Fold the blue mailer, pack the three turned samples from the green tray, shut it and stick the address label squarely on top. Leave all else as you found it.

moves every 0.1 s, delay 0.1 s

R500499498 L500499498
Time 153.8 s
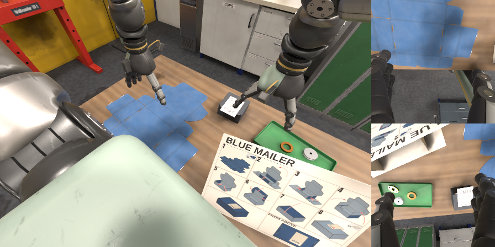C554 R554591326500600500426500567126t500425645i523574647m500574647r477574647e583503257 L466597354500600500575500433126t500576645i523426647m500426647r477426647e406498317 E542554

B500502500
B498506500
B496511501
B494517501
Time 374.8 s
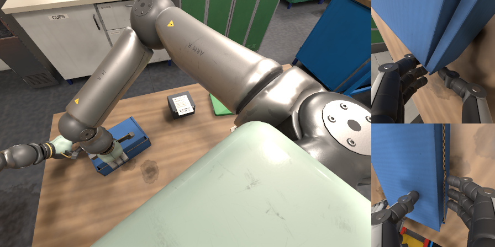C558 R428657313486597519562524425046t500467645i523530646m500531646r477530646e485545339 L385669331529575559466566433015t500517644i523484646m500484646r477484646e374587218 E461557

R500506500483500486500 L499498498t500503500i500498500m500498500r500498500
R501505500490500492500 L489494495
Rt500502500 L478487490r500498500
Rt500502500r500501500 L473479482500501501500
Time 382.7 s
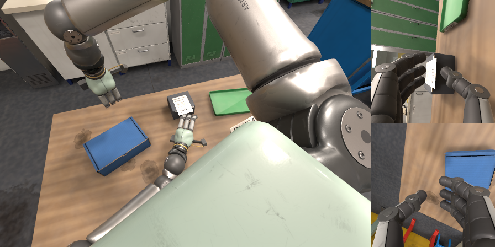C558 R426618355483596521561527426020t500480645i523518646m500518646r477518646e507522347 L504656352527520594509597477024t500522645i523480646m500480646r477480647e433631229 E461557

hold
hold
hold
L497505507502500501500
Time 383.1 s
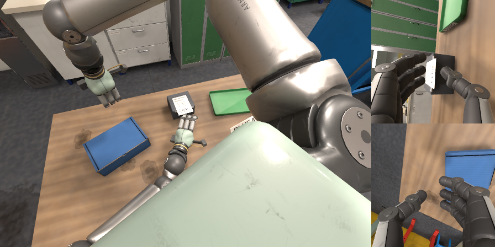C558 R425618355483596521561527426020t500480645i523518646m500518646r477518646e506521347 L505656351527520594508597477024t500522645i523480646m500480646r477480647e433631229 E461557

L494510514503500501500
L493510518503500501500e504495514
L493507518503500501500e504494515
L493504517
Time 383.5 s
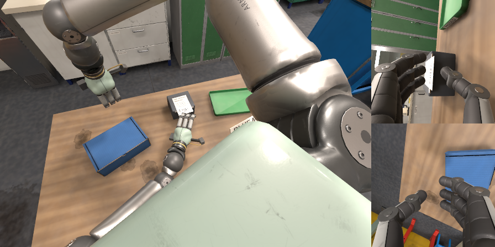C558 R425618355483596521561527426020t500480645i523518646m500518646r477518646e506521347 L502660357527517595507598481024t500522645i523480646m500480646r477480647e435630233 E461557

L494502514
L494500513
L495499513
L497499508
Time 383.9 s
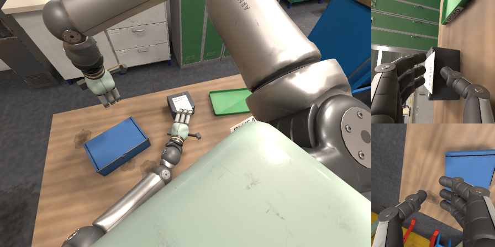C558 R426618354483596521561527426020t500480645i523518646m500518646r477518646e506521347 L500661364527515595507598482024t500522645i523480646m500480646r477480647e437628237 E461557

hold
hold
Lt500499500i500501500m500501500r500502500
Lt500496500i500504500m500504500r500505500
hold
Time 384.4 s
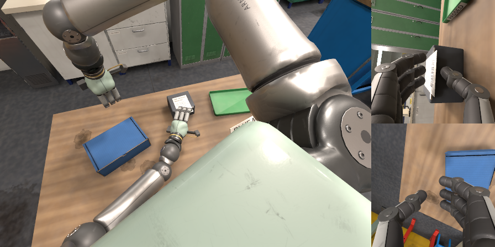C558 R426618354483596521561527426020t500480645i523518646m500518646r477518646e506521347 L499661366527516595507598482024t500522645i523480646m500480646r477480647e437627239 E461557

Lt500496500i500504500m500504500r500505500
Lt500496500i500504500m500504500r500505500
Lt500496500i500504500m500504500r500505500
Lt500496500i500504500m500504500r500505500
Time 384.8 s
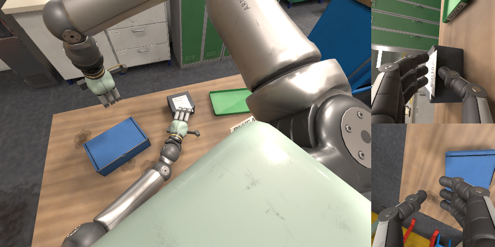C558 R426618354483596521561527426020t500480645i523518646m500518646r477518646e506521347 L499661366527516595507598482015t500517645i523485646m500485646r477486647e437627239 E461557

Lt500496500i500504500m500504500r500505500
Lt500496500i500504500m500504500r500505500
Lt500496500i500504500m500504500r500505500
Lt500496500i500504500m500504500r500504500
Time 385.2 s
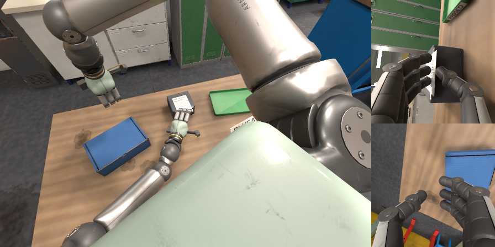C558 R426618354483596521561527426020t500480645i523518646m500518646r477518646e506521347 L499661366527516595507598482005t500513645i523490646m500490646r477492647e437627239 E461557

Lt500498500i500504500m500504500r500501499
Lt500499500i500499500m500499500r500502499
Lt500496498i500500499m500501499r500505498
Lt500493496i500502498m500503498r500507497
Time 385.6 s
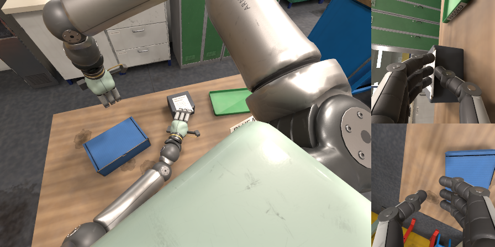C558 R426618354483596521561527426020t500480645i523518646m500518646r477518646e506521347 L499661366527516595506598482000t500511645i523493646m500493646r477492647e437627239 E461557

Lt500491496i500504498m500504498r500508497
hold
R500499498 Lr500508497
Li500501500
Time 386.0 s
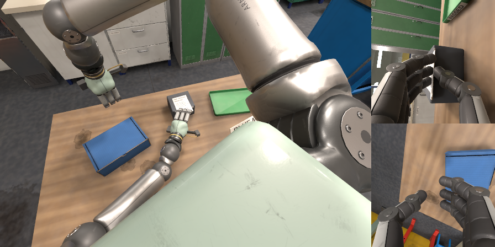C558 R425618354483596521561527426020t500480645i523518646m500518646r477518646e506521347 L499661366527515595506598482000t500509644i523496644m500493646r477493647e437627239 E461557

Lm500504498
Lt500494497
L500498498
L502490493501500500500
L504479486502500501500r500509496
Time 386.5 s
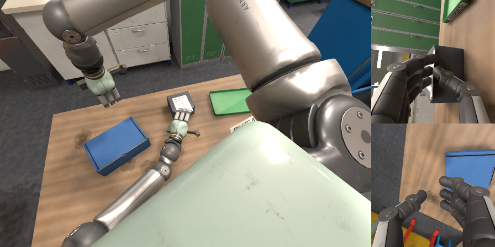C558 R425618354483596521561527426020t500480645i523518646m500518646r477518646e506521347 L499661366527515595506598482000t500508644i523497644m500493645r477493647e437627239 E461557

L504468477502500501500m500505498r500505498
L499463473502499500500m500506498r500501500e478502486
L481471473501497499500m500507498r500499501e473501482
L463483476500495499500e470500476
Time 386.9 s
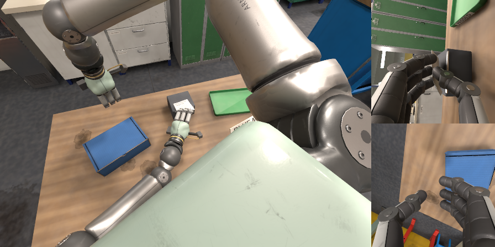C558 R425618354483596521561528426020t500480645i523518646m500518646r477518646e506521347 L500649358526514596505599484000t500507643i523497644m500493646r477499645e430628234 E461557

L453491478500494500500r500501500e469499474
L451495479500493500500t500494498i500501500m500507497e470497473
L451497479499493499500e472496473
L451498478499493499500e473494472
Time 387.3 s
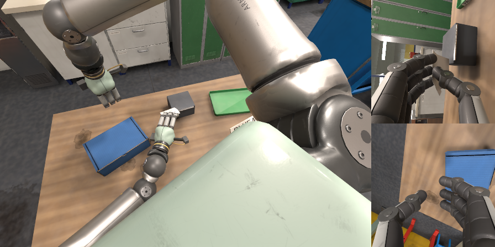C558 R426618354483596521561527426020t500480645i523518646m500518646r477518646e507521347 L481644348518514597507598484000t500507643i523497644m500493646r477498646e418628222 E461557

L450499478500493499500e473493471
L451499478500494499500e475491471
L452499478499494500500m500508496e476489472
R501501499 L452499478499493500500e477487472
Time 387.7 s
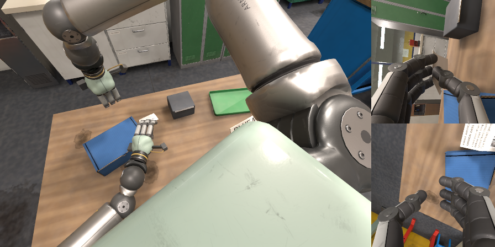C558 R426618354483596521561527426020t500480645i523518646m500518646r477518646e507521347 L459644339508516598511598483000t500507643i523497644m500493646r477498646e406625209 E461557

R501510499 L452501477499493499500e479486472
R502521500 L452501477499494499500e479485472
R502532500 L457503477497494498500e481484474
R501539500 L465507478495495496500
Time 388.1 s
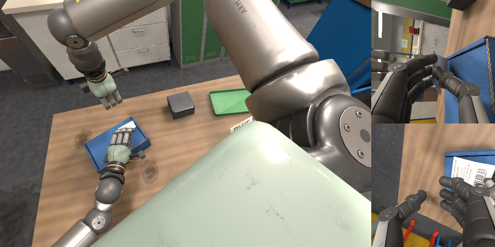C558 R426623355483596521561527426020t500480645i523518646m500518646r477518646e506524348 L438644329499518598513598483000t500507643i523497644m500493646r477498646e396619197 E461557

R502542501 L481513482490496492500
R502542500 L495518486486498489500
R502534500 L505519489485499488500
R503526500 L507518491486500489500
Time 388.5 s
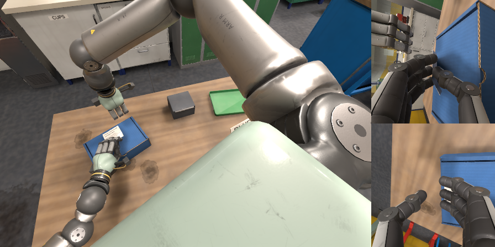C558 R426641355483596521561527426020t500480645i523518646m500518646r477518646e503535349 L428650321497532595525592470000t500507643i523497644m500493646r477498646e391613189 E461557

R502513499 L505511494491500493500m500509496
R501504499
hold
L501499500r500503499
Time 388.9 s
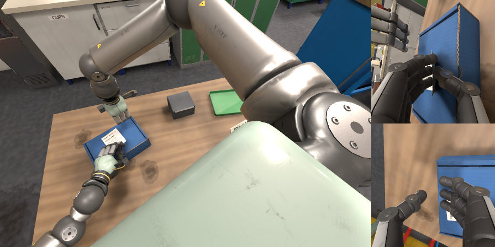C558 R426648355483596521561527426020t500480645i523518646m500518646r477518646e502540350 L430656318500544590535584458000t500507644i523497644m500493646r477497646e389611189 E461557

hold
hold
R501499501 L501499501
L502499501
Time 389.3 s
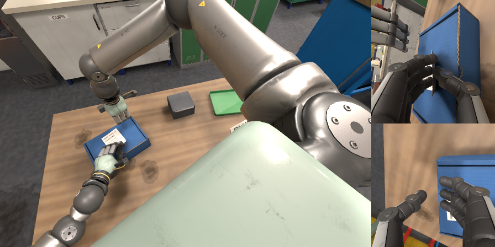C558 R426648355483596521561527426020t500480645i523518646m500518646r477518646e502540350 L430656318500545590535584458000t500507644i523497644m500493646r477497646e389611189 E461557

hold
hold
hold
hold
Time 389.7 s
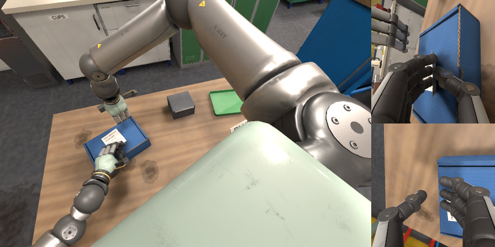C558 R426648355483596521561527426020t500480645i523518646m500518646r477518646e502540350 L430655319500545590535584458000t500507644i523497644m500493646r477497646e389612189 E461557

L497500500500505500500
L494500501500509500500
R501499500 L495500501500506500500
L499499500i500501500m500510495r500502499
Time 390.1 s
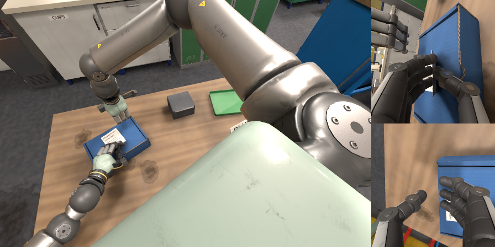C558 R426648355483596521561528426020t500480645i523518646m500518646r477518646e502540350 L429656319506544589532584456000t500507644i523497644m500493646r477497646e387609189 E461557

hold
hold
hold
hold
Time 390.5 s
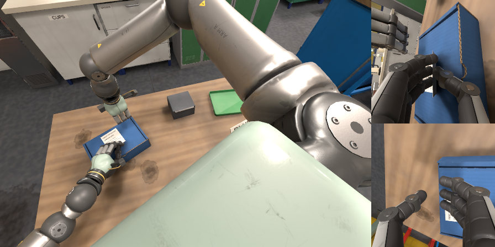C558 R427648355483596521561527426020t500480645i523518646m500518646r477518646e502540350 L428656319507545589531584456000t500507644i523498644m500493646r477497646e386608189 E461557

hold
L501500498
Le497497502
hold
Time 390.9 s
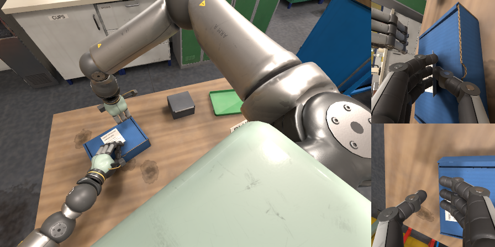C558 R427648355483596521561527426020t500480645i523518646m500518646r477518646e502540350 L429656319507544589531584456000t500507644i523498644m500494646r477497646e386608189 E461557

hold
hold
R493502491 L500499499500503500500
R484505481e480504489 L499499499500504500500
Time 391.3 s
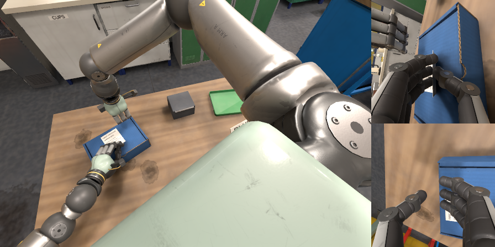C558 R427648355483596521561527426020t500480645i523518646m500518646r477518646e502540350 L429656319507544589531584456000t500507644i523498644m500494646r477497646e385607189 E461557

R477508473 L499499499500503500500
R474510470 Lm500511495r500501500
R480515474
R488517483
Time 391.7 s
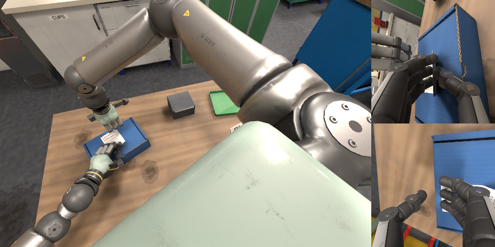C558 R417652345483596521561527426020t500480645i523518646m500518646r477518646e491543344 L428656319511545589529584454000t500507644i523498644m500494646r477497646e384606189 E461557

R496516492
R499511498
R501505500
hold
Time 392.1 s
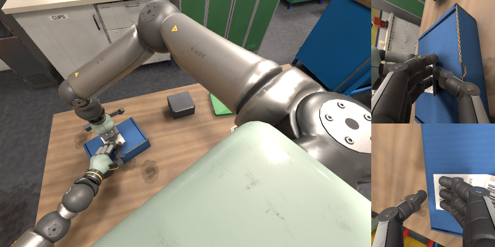C558 R414658341483596522561527426020t500480645i523518646m500518646r477517646e487548340 L428656319511545589529584454000t500507644i523498644m500494646r477497647e384606189 E461557

Ri500501501r500502501
Rm500502501
Ri500502501
hold
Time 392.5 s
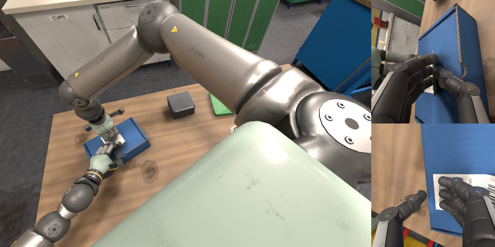C558 R413658341483596521561527426019t500480645i523517646m500517646r477517646e486548341 L428656319511545589529584454000t500507644i523498644m500494646r477497647e384606189 E461557

Rr500503501
Rm500503501 L502499501
Ri500502502m500503502
Ri500503502r500503502
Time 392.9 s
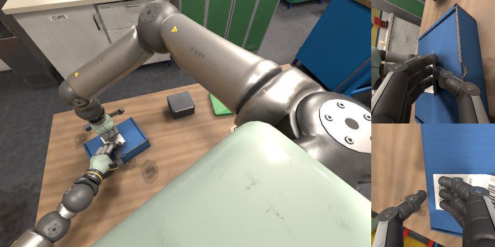C558 R413658341483596521561527426019t500480645i523517646m500517646r477517646e486548341 L428656319511545589529584454000t500507644i523498644m500494646r477497647e384606189 E461557

Rr500504502
Rm500503501
R500504501
R498506504499500500500m500503501
R496506506498500499500m500503501
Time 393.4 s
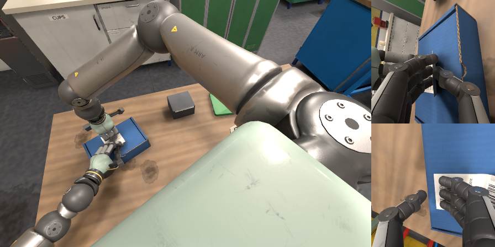C558 R413658341483596521561527426020t500480645i523518647m500518647r477518647e486548341 L428656319511545589529584454000t500507644i523498644m500494646r477497647e384606190 E461557

R496507506498500499500
R499507503498500499500r500502501
R504507499498500498500
R508507495498500498500
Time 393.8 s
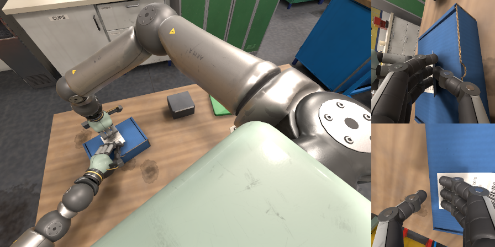C558 R412658343485597518562523425021t500480645i523519647m500519647r477519647e485549340 L428656320511545589529584454000t500507644i523498644m500494646r477497647e384606190 E461557

R511507492498500499500
R513506491498500499500i500505502
R513505490498500498500i500507502r500506502
R510505493i500508502m500507502r500507502
